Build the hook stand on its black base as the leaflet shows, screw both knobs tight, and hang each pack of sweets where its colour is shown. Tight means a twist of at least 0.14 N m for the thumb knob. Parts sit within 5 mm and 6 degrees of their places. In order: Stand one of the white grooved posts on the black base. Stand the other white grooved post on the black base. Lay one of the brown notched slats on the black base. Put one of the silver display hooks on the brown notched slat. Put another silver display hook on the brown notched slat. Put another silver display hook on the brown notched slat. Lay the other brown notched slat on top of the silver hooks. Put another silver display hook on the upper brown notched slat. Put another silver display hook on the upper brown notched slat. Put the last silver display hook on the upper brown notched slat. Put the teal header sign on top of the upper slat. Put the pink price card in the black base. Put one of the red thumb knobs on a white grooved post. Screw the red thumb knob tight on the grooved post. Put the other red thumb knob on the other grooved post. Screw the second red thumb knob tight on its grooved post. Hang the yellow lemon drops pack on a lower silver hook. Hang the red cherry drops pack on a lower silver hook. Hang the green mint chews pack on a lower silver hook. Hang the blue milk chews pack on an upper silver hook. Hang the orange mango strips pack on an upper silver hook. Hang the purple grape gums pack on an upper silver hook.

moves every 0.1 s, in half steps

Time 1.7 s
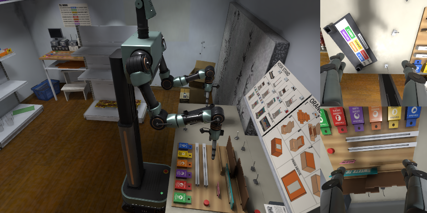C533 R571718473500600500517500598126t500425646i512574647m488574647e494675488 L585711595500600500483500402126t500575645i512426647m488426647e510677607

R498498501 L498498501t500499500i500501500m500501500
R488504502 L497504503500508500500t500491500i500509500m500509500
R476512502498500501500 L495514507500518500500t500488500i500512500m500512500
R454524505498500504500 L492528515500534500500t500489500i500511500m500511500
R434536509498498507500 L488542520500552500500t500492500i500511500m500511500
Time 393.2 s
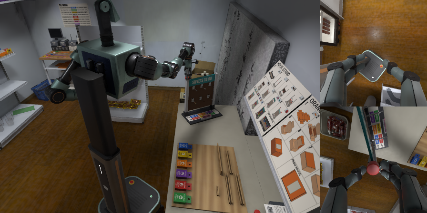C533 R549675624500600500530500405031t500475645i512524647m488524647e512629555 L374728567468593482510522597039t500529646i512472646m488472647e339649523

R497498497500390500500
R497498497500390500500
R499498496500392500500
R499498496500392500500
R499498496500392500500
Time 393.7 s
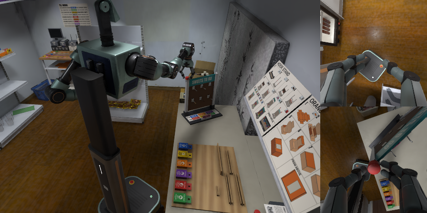C533 R549675624500600500596500473032t500475645i512524647m488524647e511630555 L374728567468593482510522597039t500529646i512472646m488472647e339649523

R499498496500390500500
R499498496500390500500
R499498496500392500500
R499498496500392500500
R500498494500390500500
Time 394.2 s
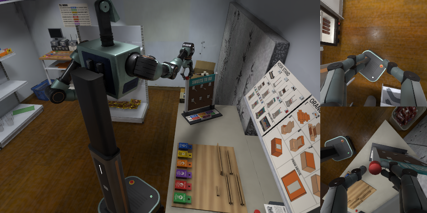C533 R549675623501600500575500566032t500475645i512524647m488524647e511631554 L374728567468593482510522597039t500529646i512472646m488472647e339649523

R502498496500392500500
R502498496498398501500
R500498497498436501500
hold
hold
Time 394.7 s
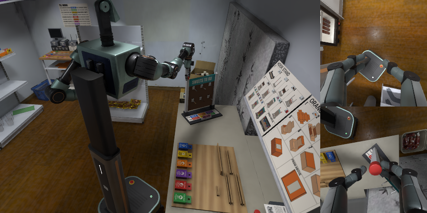C533 R549675623500600499525501597032t500475645i512524647m488524647e511630554 L374728567468593482510522597039t500529646i512472646m488472647e339649523

hold
Rt500505500i500495500m500495500
hold
Rt500505500i500495500m500495500
Rt500505500i500495500m500495500
Rt500503499i500497499m500497499
Rt500510496i500493497m500493497
Rt500516493i500488495m500488495
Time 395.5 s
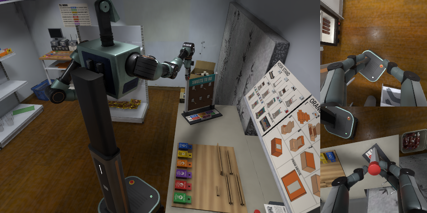C533 R549675623500600499526501597022t500480645i512520647m488519647e511630554 L374728567468593482510522597039t500529646i512472646m488472647e339649523

Rt500517493i500487495m500488495
R499496498502524499500i500487496m500488496
R498496501503570500500m500488496
R498496501503604500500
R499496498502618499500
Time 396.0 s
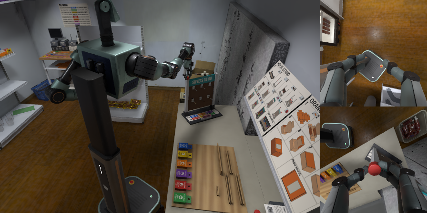C533 R549676624500600500564500577020t500481645i512519646m488518646e511630554 L374728567468593482510522597039t500529646i512472646m488472647e339649523

R499496498502620499500
R497496500500622500500
R499496498500622500500
R499496498500618500500
R499496498500592500500
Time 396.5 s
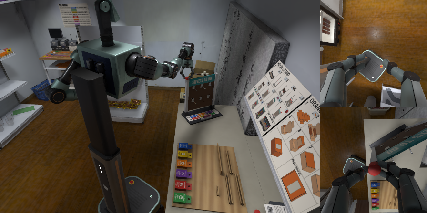C533 R549676624501600500598499479020t500481645i512519646m488518646e511629555 L374728567468593482510522597039t500529646i512472646m488472647e339649523

R499496498500548500500
hold
hold
R499496496500512500500
R500496494500522500500
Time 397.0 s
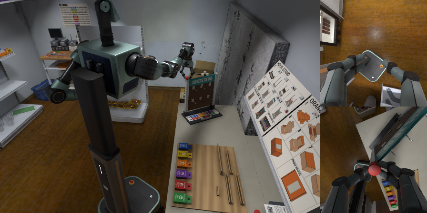C533 R549676624500600500590499456020t500481645i512519646m488518646e511629555 L374728567468593482510522597039t500529646i512472646m488472647e339649523

R502496496501528502500
R502496496502528499500
R500496497502528499500
R497496497500528500500
R499496496500528500500
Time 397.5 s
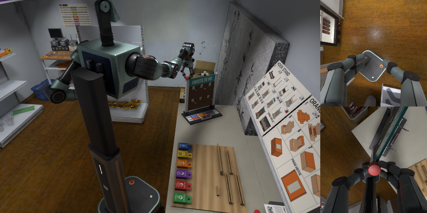C533 R549676624500600500576500435020t500481645i512519646m488518646e511629555 L374728567468593482510522597039t500529646i512472646m488472647e339649523

R500496497500528500500
R500496497500528500500
R499496496500528500500
R499496496500528500500
R499496496500526500500
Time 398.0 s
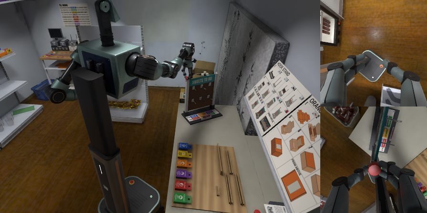C533 R549676624500600500557500418020t500481645i512519646m488518646e512629555 L374728567468593482510522597039t500529646i512472646m488472647e339649523

R500496497500528500500
R500496497500528500500
R499496496500528500500
R499496496500528500500
R497496497500528500500
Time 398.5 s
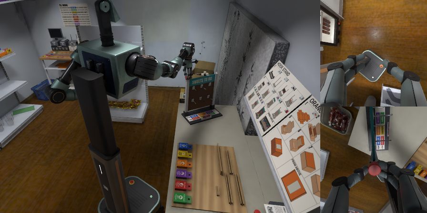C533 R549676624500600500534500406020t500481645i512519646m488518646e512629555 L374728567468593482510522597039t500529646i512472646m488472647e339649523

R497496497500528500500
R499496496500528500500
R499496496500528500500
R499496496500522500500
R499496496500514500500
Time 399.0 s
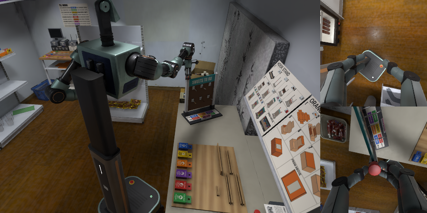C533 R549676625500600500511500401020t500481645i512519646m488518646e512629555 L374728567468593482510522597039t500529646i512472646m488472647e339649523

R499498496500500500500
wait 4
Rt500515494
Rt500507497i500494498m500494498
Rt500499500i500501500m500501500
R499496496t500498500i500502500m500502500
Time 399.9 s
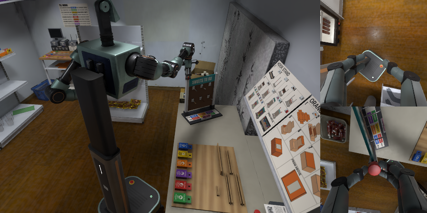C533 R549676624500600500512500401023t500479645i512519646m488519646e512629555 L374728567468593482510522597039t500529646i512472646m488472647e339649523

Rt500498500i500503500m500503500
Rt500497500i500504500m500504500
Rt500495500i500505500m500505500
hold
Rm500503500
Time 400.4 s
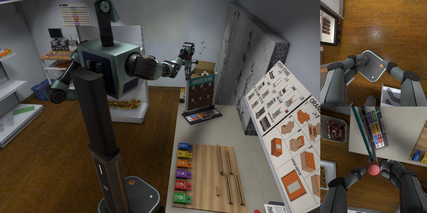C533 R549675624500600500511500401034t500474645i512525647m488525646e512629555 L374728567468593482510522597039t500529646i512472646m488472647e339649523

hold
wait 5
R500492497
R500482497
R500470497
R497464497
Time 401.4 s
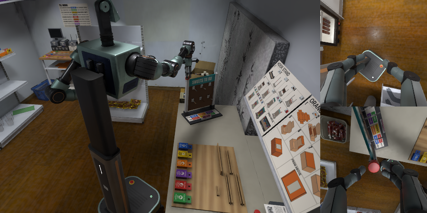C533 R549671624500600500511500401035t500473645i512526647m488526646e512628555 L374728567468593482510522597039t500529646i512472646m488472647e339649523

R497464497
R500470497
R500482497
hold
hold
hold
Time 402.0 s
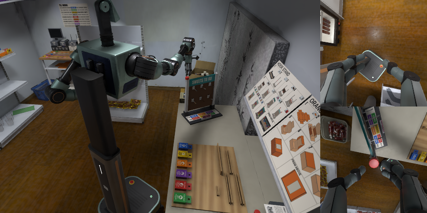C533 R549666624500600500511500401035t500473645i512526647m488526646e512625556 L374728567468593482510522597039t500529646i512472646m488472647e339649523

hold
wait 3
R513500494504504502500t500496500i500504500m500504500
R531502487508508501500
R549510474511514504500t500496500
R560522460512518508500i500502500
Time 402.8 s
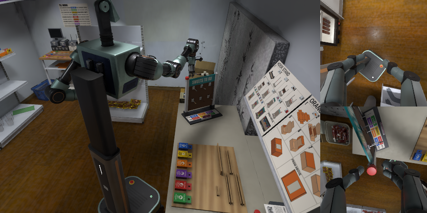C533 R556668621498600506504506400043t500469645i512529647m488529646e516628553 L374728567468593482510522597039t500529646i512472646m488472647e339649523

R562538443510520512500
R554554428507518515500
R544562419502514514500
R535562418498508513500
R531562413495506512500
